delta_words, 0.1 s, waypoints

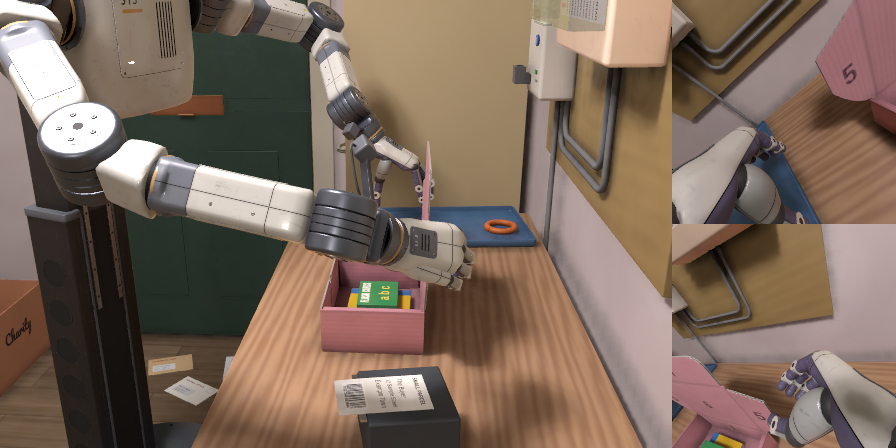R 121 355 867, 8 57 82, 99 1 -10, 30, tips 15 25 124, 21 69 125, 4 70 125, -13 70 121, -27 72 109. L 128 442 1377, 3 100 -1, -98 4 17, 88, tips 15 5 124, 21 -97 127, 4 -99 125, -13 -99 121, -27 -98 105. Base. Camera 1331, -1 34 94, 100 2 0

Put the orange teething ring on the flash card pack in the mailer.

R right 0 open 1t500500500i500500500m500499500r500501500l500500500 L right 76 down 7 away 42 ccw 23 open 1t500500500i500496498m500500500r500499500l499499500 B500499500
